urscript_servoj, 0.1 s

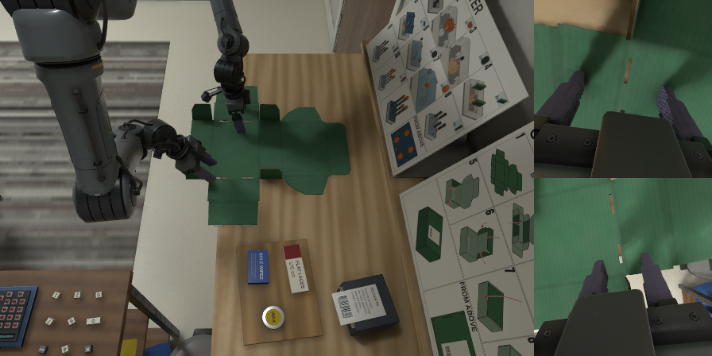R joints 1 31 -99 92 60 -48 47, 170 -121 839, 53 1 -85, 0 -100 -1, 44. L joints 24 29 -90 85 -27 -52 111, 254 112 797, 14 0 -99, 0 -100 0, 94. Torso joints 667. Base. Camera 316 -733 1831, 2 51 -86, 100 -1 1
servoj([0.0105, 0.5404, -1.7208, 1.6035, 1.0450, -0.8312, 0.8182]) # right
rq_move(136) # right
servoj([0.4114, 0.5123, -1.5629, 1.4780, -0.4671, -0.9161, 1.9411]) # left
rq_move(0) # left
set_torso([0.667])
set_base([0.000, 0.000, 0.0000])

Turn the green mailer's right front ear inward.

servoj([-0.0579, 0.4499, -1.8133, 1.4375, 1.2774, -0.6806, 0.7827]) # right
rq_move(149) # right
servoj([0.4091, 0.5001, -1.5745, 1.4521, -0.4441, -0.9024, 1.9299]) # left
set_base([0.000, 0.000, -0.0001])
